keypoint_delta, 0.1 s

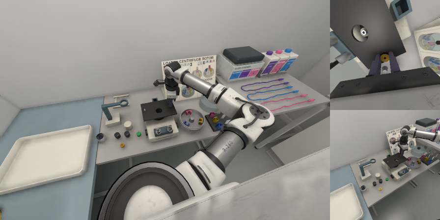R 33 517 483, -1 100 0, 1 0 100, 22. Base. Head -17 50. Camera 1445, 0 77 64, 100 0 0

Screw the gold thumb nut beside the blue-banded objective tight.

R501500501492500522509500473 B500500500 E501500
